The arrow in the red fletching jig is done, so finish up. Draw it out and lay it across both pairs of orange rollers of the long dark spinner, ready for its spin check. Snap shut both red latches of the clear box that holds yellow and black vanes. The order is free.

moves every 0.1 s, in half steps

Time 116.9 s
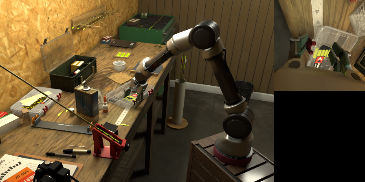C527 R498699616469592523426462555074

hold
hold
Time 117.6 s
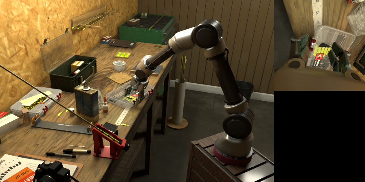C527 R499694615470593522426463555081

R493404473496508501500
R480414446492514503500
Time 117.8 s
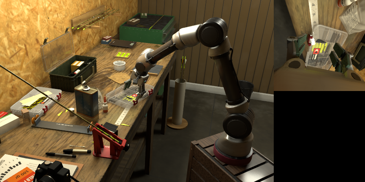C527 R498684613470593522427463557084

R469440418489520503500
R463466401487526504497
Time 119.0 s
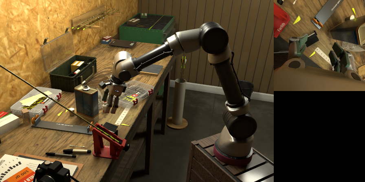C527 R468673553471595513481481596078

R415496449480534509500
R409498466482534510500
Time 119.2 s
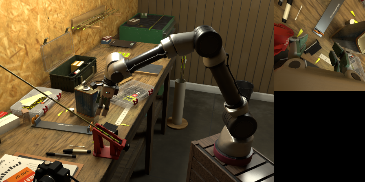C527 R459673547470595510494487599076

R402502482483534509500
R400514493484532507500
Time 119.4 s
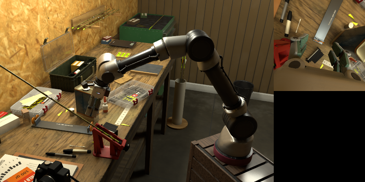C527 R452673545469595509503492600075

R410534509487524507500
R426548517492516506500
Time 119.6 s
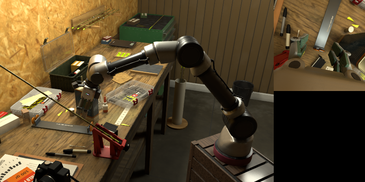C527 R439677545468594507516498599075

R453542518
R476530516
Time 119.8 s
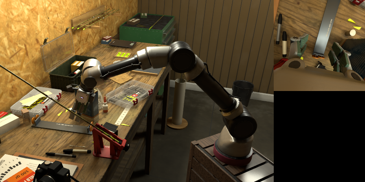C527 R433682547467594507519500598075

R493512510500500503500
hold
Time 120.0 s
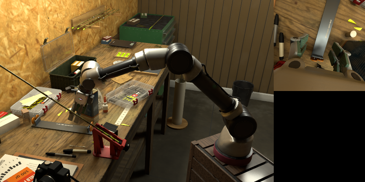C527 R432684548467594507519500598075

hold
hold
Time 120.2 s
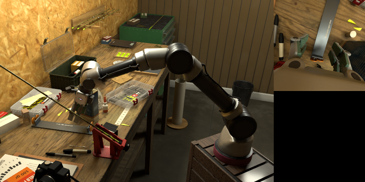C527 R432684548466594507519500598075

R497500500
R490504504
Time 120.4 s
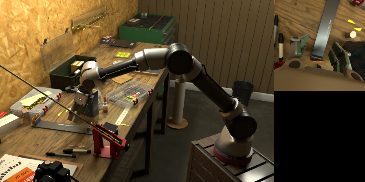C527 R431684549466594507519500598075

R476514510
R465522516
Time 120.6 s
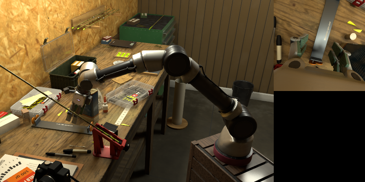C527 R428686550467594507519500598075

R452530520
R446534523
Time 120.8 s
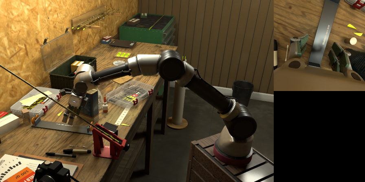C527 R423690552467594507519500598075

R448540521
R458542517
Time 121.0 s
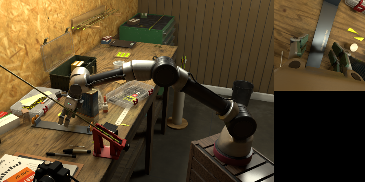C527 R418693554467594507519500598075

R469540511
R479538507
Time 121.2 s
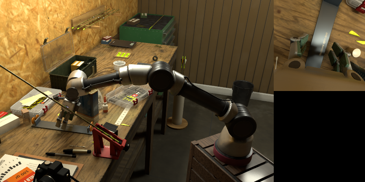C527 R414699555467594507519500598075

R489528503
R494516500
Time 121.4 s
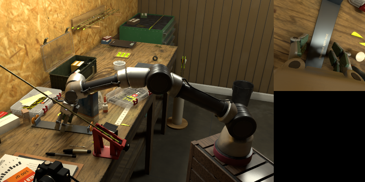C527 R413702556467594507519500598075

R499504499
hold
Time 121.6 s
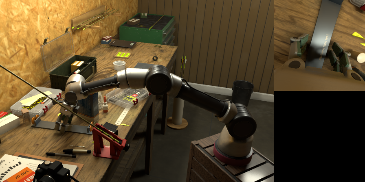C527 R412703556467594507519500598075

hold
R503494500500500500477
hold
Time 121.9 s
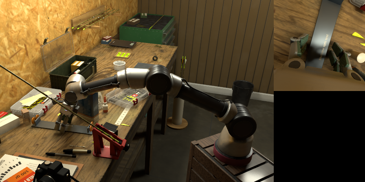C527 R412703556467594507519500598075

hold
hold
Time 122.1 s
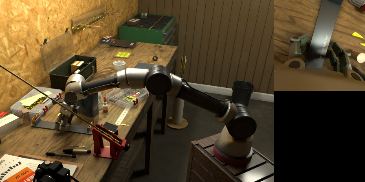C527 R412703556467594507519500598075

hold
hold
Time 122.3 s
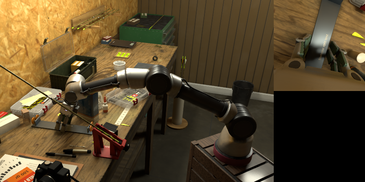C527 R412703556467594507519500598060

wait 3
R504496499500500500490
hold
R506496500
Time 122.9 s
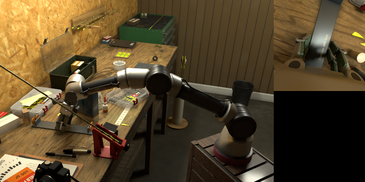C527 R412703556467594507519500598060

R507496501501502501500
R508496503501504501500
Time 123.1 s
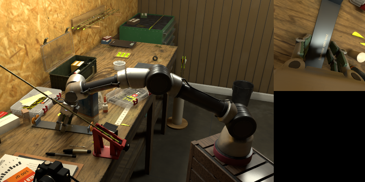C527 R413703556467594507520500598060

R510496501500506500500
R511496503500506500500
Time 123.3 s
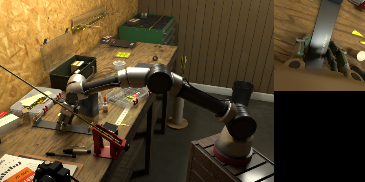C527 R413703556467594507521500598060

R514496503500506500500
R516496504500508500500
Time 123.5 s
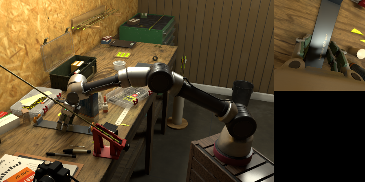C527 R414703557467594508523500597060

R513496504500508500500
R511496503500506500500
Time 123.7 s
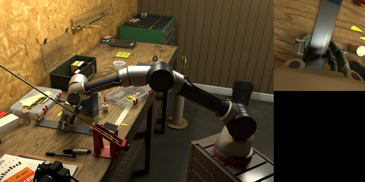C527 R416703557467594509526500597060

R511496503500506500500
R510496501
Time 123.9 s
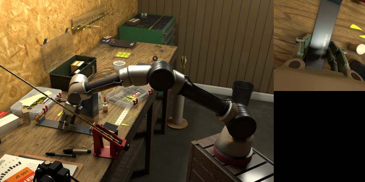C527 R416703557467594510528500596060

R508496500500504500516
R507496501
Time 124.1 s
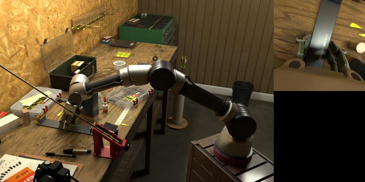C527 R417703558467594510529500596060

hold
hold
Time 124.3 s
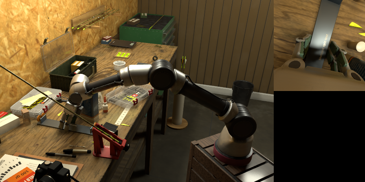C527 R417703558467594510529500596060

hold
hold
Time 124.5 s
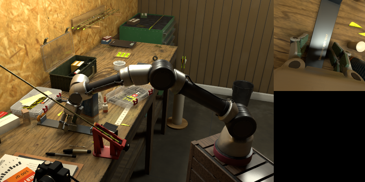C527 R417703558467594510529500596076

hold
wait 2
R506484497
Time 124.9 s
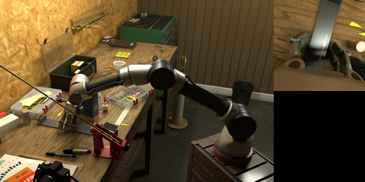C527 R417703558467594510530500596076

R508468497
R508440497
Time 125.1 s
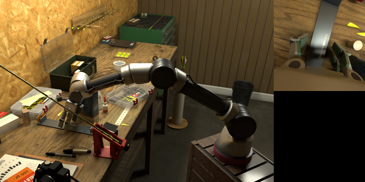C527 R418699558467594510530500596076

R508420497500500500497
R507398493501500504500
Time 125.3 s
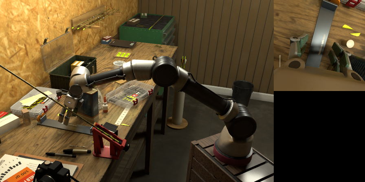C527 R419691557467594510530500596076

R504392487501498507489
R506386480503496511500
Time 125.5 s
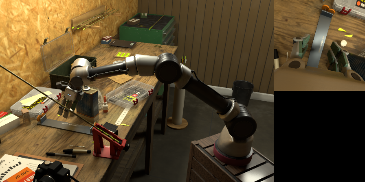C527 R419680556464593511529500596065

R507388473504494513490
R510388470504494516500
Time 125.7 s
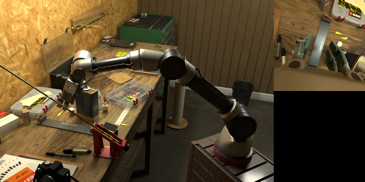C527 R419668553459591511526500596058

R510392467503494517492
R514394460504494518500
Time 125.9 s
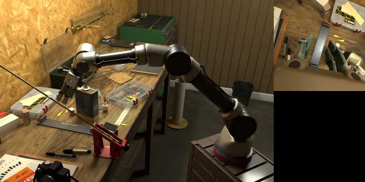C527 R420657550453588511525501597050

R518398450504494518495
R528410438504494518500
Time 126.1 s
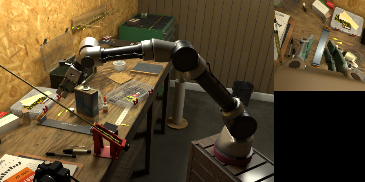C527 R422648544447584512523501597046

R535424428504494518500
R545446415504494516500
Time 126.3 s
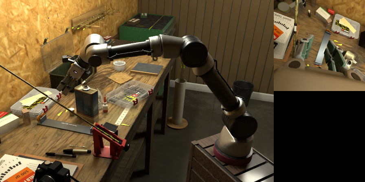C527 R426641536442580512520500598046

R549466408503496511500
R538488408501496510500
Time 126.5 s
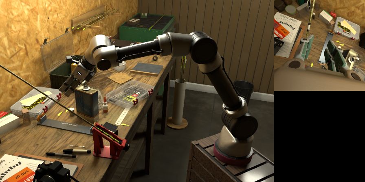C527 R430639529439579512519500598046

R522502418501498507500
R504514442501498504500
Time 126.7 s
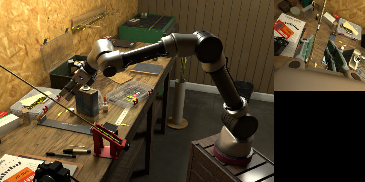C527 R432639519437577512519500598046

R497512466
R496506487
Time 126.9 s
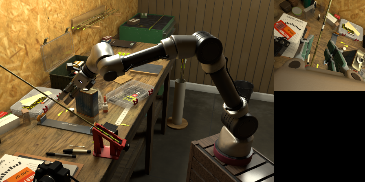C527 R431641516436576512518499598046

R500500494
hold
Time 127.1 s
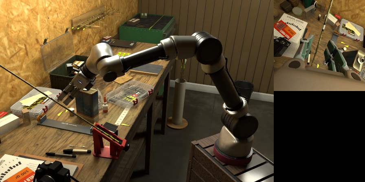C527 R431641516436576512518500598046

hold
hold
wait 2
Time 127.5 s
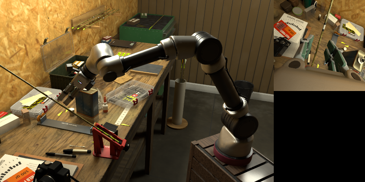C527 R431641516436576512518500598046

R503496503
hold
